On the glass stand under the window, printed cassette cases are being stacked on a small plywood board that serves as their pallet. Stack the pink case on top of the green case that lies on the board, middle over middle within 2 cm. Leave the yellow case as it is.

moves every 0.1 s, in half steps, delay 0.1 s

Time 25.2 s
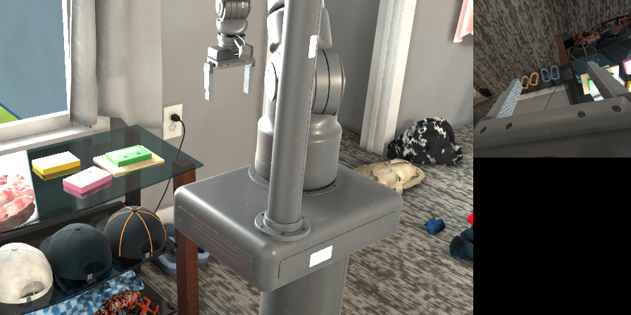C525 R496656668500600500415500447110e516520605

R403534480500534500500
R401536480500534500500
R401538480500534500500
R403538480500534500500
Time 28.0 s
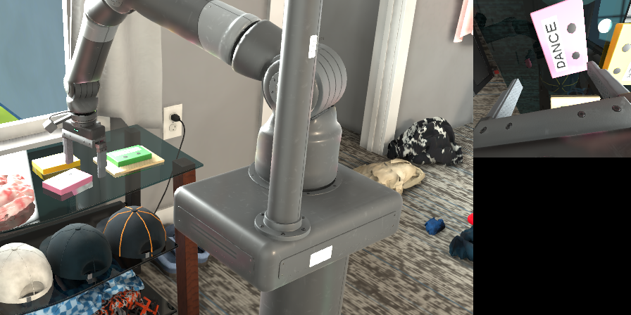C525 R410703650500600500419500558110e450571594

R445516484500496500500
R460538490
R476544493500498500500
R490536496500498500460
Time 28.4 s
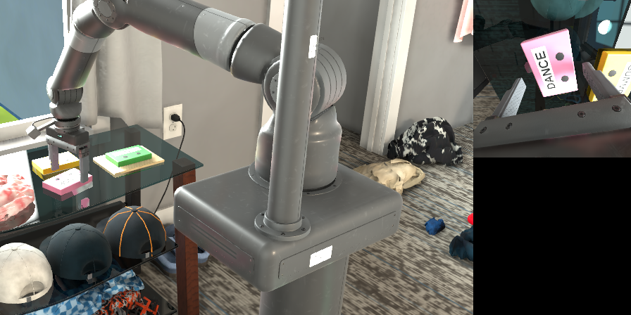C525 R401709648501600500417501557097e446580592

R500520500500500502460
R502508502500500502460
R500500500500500500460
R500500500500500500460
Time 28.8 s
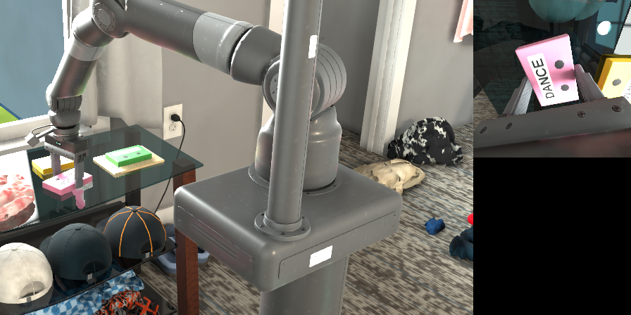C525 R401712648500600500417500556069e446582593

R500500500500500500490
R500500500500500500490
R500500500500500500490
R500500500
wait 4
R504482502500504500500
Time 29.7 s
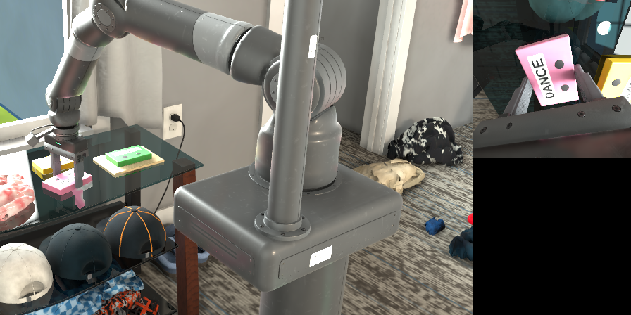C525 R401712648500600500417500556069e446582593

R508462510500508500500
R525444531500510500500
R542442550500510500500
R557452566500512500500
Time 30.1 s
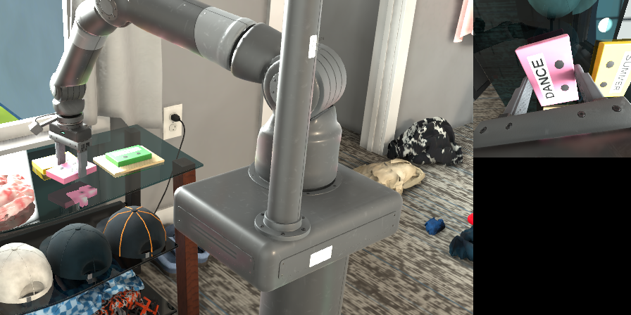C525 R408701655500600500422500562069e449574595

R561466571500512500500
R567480577500512498500
R567490577500512500500
R567500577500512500500
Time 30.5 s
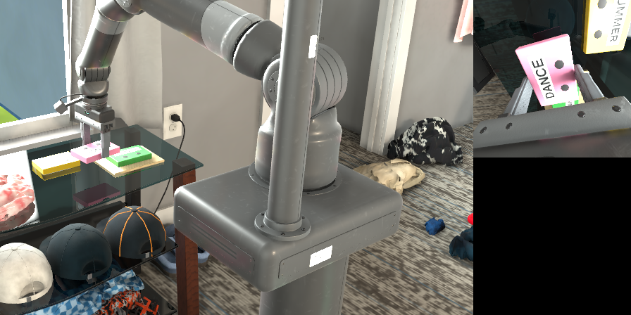C525 R420697669500600500427500568069e457572603

R565508577500512500500
R559520568500512500500
R549526558500512500500
R534532541502510500500
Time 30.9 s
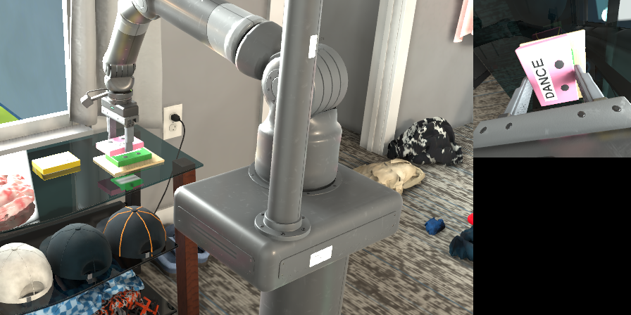C525 R433702685500600500434500575069e464578613

R519530523502508500500
R506522510
R502514502500502500500
hold
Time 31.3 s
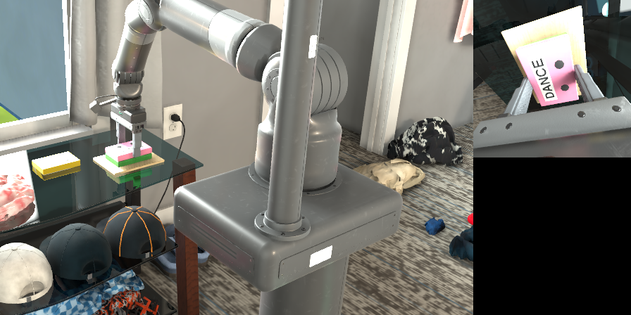C525 R435706687500600500436500577069e465583615

hold
R500500500
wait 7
R500500500500500500517
hold
hold
hold
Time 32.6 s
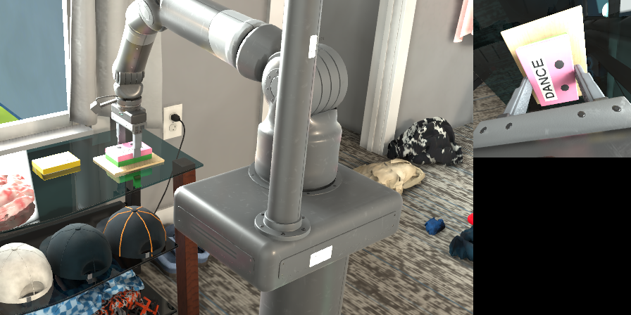C525 R435706687500600500437500577079e465583615

hold
hold
R500498500500500500524
R500482498
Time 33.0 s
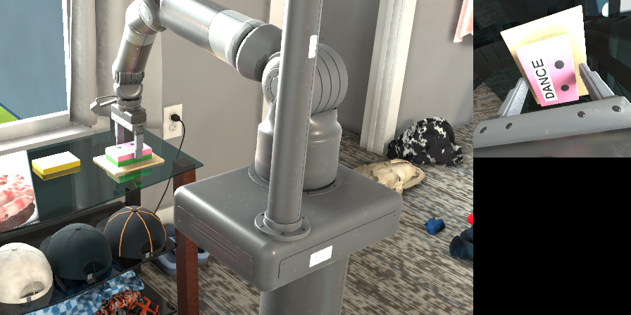C525 R435706687500600500436500577095e465583615

R502456496
R506430490
R513414479
R519414471
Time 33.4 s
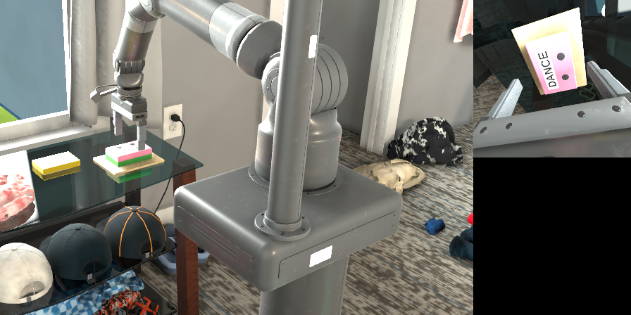C525 R436693685500600500436500577110e466571612

R525428467
R519454473
R509480488
hold
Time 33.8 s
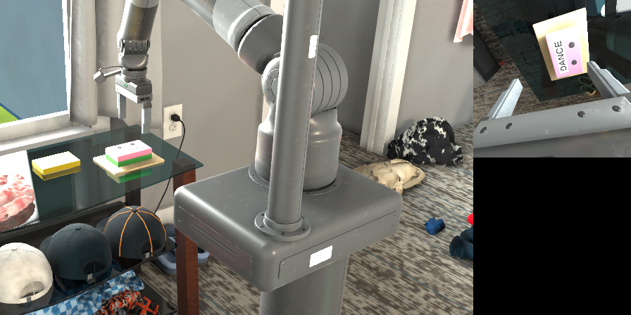C525 R440683680500600500436500577110e467558608

hold
hold
hold
hold
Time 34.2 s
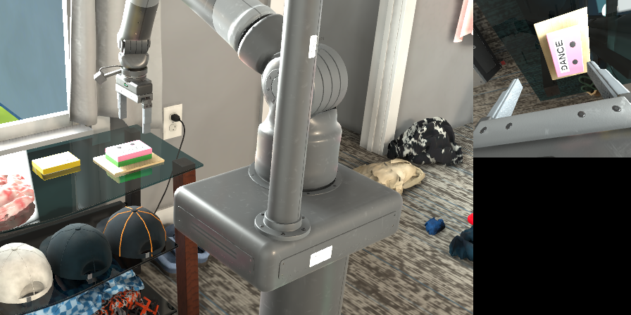C525 R440683680500600500436500577110e467559608

hold
hold
hold
hold
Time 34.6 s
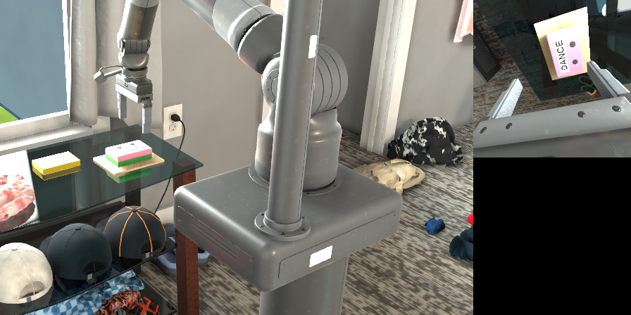C525 R440683680500600500436500577110e467559608

done
